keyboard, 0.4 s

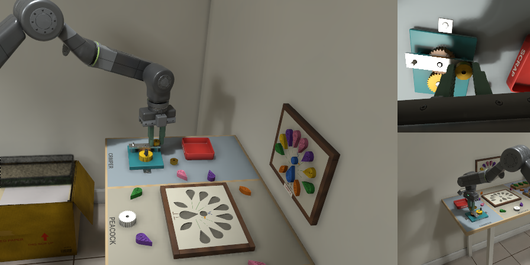R -82 626 1064, 0 100 0, 90 0 44, 25. Camera 680, 5 48 88, 100 -10 0

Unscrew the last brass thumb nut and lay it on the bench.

> r1 q50 x12
